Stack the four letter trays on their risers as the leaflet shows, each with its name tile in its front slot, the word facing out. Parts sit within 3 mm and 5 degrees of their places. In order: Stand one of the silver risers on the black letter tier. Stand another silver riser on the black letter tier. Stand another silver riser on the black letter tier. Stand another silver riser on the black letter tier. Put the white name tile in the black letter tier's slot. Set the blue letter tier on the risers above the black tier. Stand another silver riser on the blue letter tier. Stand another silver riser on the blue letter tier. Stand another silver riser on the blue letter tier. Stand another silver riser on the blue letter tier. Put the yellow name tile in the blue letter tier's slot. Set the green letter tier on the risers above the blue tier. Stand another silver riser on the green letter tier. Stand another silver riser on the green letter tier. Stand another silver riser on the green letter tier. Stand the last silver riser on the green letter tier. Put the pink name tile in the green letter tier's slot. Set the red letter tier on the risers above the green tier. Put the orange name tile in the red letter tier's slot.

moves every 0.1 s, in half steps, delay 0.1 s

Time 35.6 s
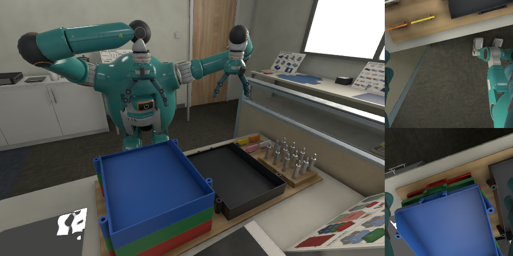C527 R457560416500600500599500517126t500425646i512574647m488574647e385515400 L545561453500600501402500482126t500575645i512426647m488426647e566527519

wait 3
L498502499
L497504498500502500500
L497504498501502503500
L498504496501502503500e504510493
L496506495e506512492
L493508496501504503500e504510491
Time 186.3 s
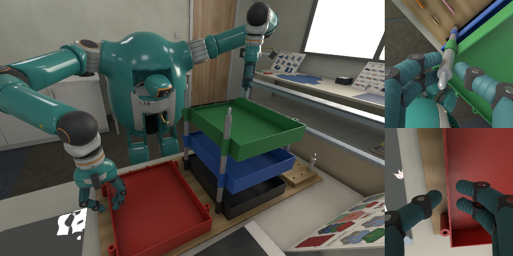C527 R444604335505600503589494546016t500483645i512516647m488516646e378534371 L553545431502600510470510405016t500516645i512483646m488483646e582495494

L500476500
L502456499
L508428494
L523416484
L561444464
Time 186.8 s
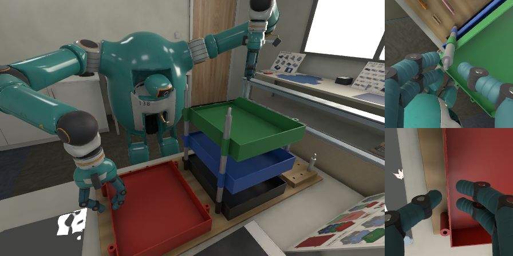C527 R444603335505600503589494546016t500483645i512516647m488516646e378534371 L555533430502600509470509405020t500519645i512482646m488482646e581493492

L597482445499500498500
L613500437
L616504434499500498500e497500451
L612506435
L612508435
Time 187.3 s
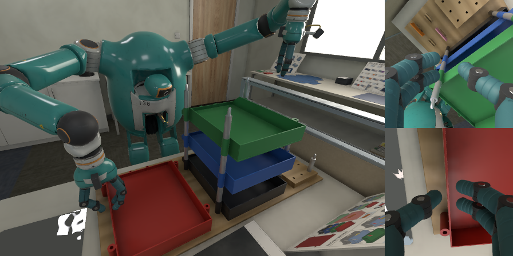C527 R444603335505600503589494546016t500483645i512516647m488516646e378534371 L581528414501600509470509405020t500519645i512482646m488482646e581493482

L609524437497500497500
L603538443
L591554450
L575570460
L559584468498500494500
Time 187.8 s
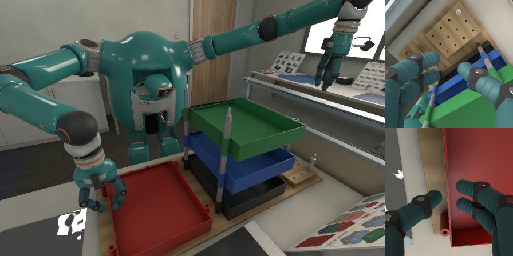C527 R444604335505600503589494546016t500483645i512516647m488516646e378534371 L607538398500600508470508405020t500519645i512482646m488482646e577497462

L542592476
L527594486
L517594492499500498500
L507592497
L502592499
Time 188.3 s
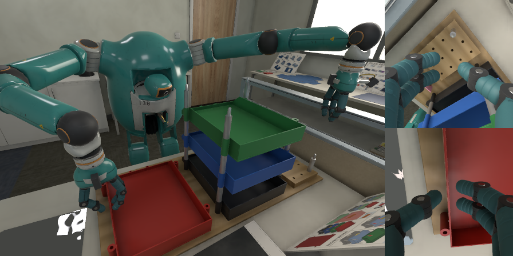C527 R444604335505600503589494546016t500483645i512516647m488516646e378534371 L615563394501600507470507405020t500519645i512482646m488482646e577508454

L500590500498500501500
L500588500
L500588500
L500586500e502534496
L500572500e499526496
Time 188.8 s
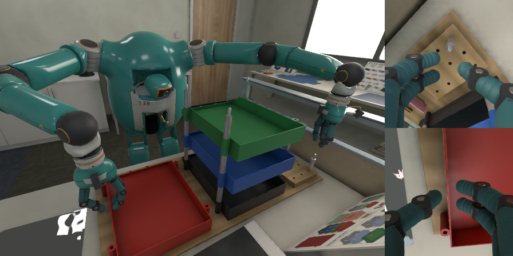C527 R444604335505600503589494546016t500483645i512516647m488516646e378534371 L615588394501600507470507405020t500519645i512482646m488482646e579519455

L499552498
L500526500
hold
L500500500
hold
L500502500
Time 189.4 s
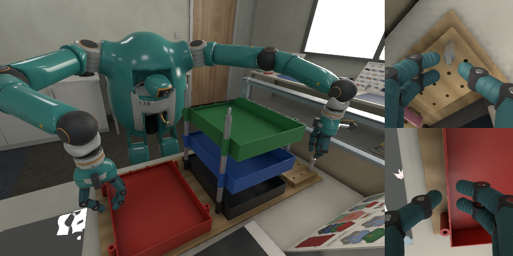C527 R444604335505600503589494546016t500483645i512516647m488516646e378534371 L615597394501600507470506405020t500519645i512482646m488482646e578524454

L502510499499502498500
L502522499
L500532500499500498500
L500536500t500497500i500503500m500503500
L502532499t500496500i500504500
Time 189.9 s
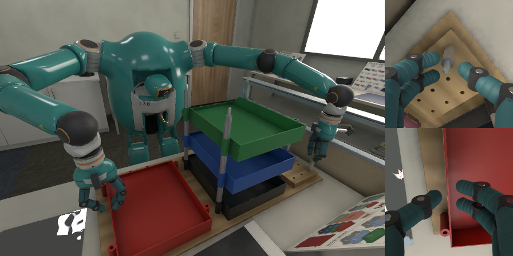C527 R444604335505600503589494546016t500483645i512516647m488516646e378534371 L616603394502600506470506405020t500519645i512482646m488482646e578526454

L502526499t500496500i500504500m500504500
L500514500t500496500i500504500m500504500
Lt500496500i500504500
Lt500496500i500504500m500504500
Lt500501500i500502500
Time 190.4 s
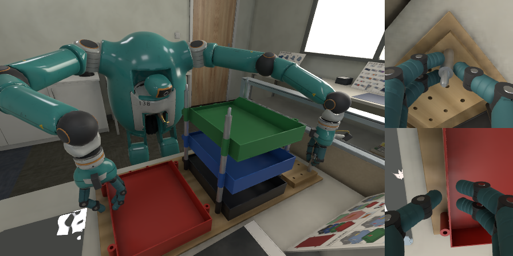C527 R444604335505600503589494546016t500483645i512516647m488516646e378534371 L616607394502600505470506405009t500513645i512487647m488487646e578529453

Lt500499500i500501500m500499500
L500498500t500495498i500503499m500501499
L500484500t500490496i500506497m500504498
L500466500t500489495i500508496m500507497
L500446500t500491496i500508497
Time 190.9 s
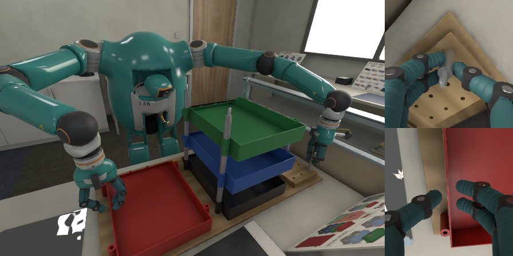C527 R444604335505600503589494546016t500483645i512516647m488516646e378534371 L616605394502600506470506405006t500511645i512489646m488488646e578529453

L500430500m500508497
L500410500
L498394501m500507498
L498384501
L498382501
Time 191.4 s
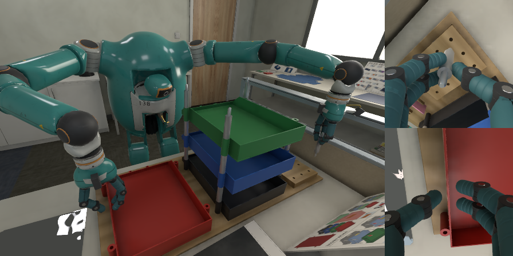C527 R444604335505600503589494546016t500483645i512516647m488516646e378534371 L616581394502600505470506405005t500511644i512489646m488488646e579518457

L494380499
L489384496
L474392490
L459406484500500500500
L445420480
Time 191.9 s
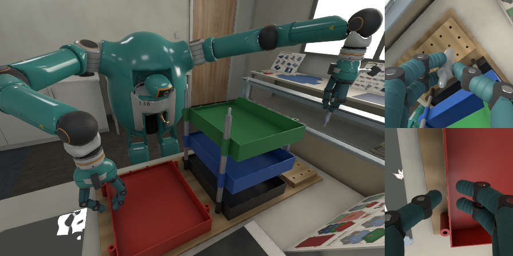C527 R444604335505600503589494546016t500483645i512516647m488516646e378534371 L611550392502600505469505405005t500511644i512489646m488488646e577504455

L433436474
L425454471501500502500
L419470470e486478489
L418484469
L425492471
